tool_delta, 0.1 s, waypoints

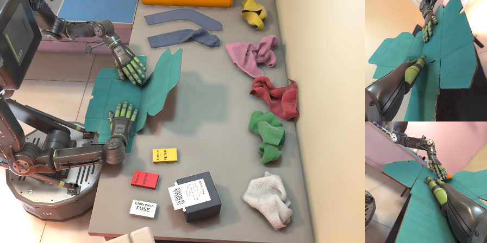R -235 1149 835, -3 89 46, 7 -45 89, 30, tips 55 104 75, 27 144 97, 4 154 101, -18 146 96, -41 124 83. L -209 1112 1100, 41 91 -6, -41 24 88, 28, tips 55 -104 74, 26 -140 101, 6 -154 101, -18 -145 98, -40 -123 85. Base. Camera 1853, 0 79 61, 100 0 0

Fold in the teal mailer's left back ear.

R503493509506502501486t500500500i500496504m501492508r500491510l500497503 L503491506496489492499t500500500i500497496m499500500r500499500l500500500 B500500500
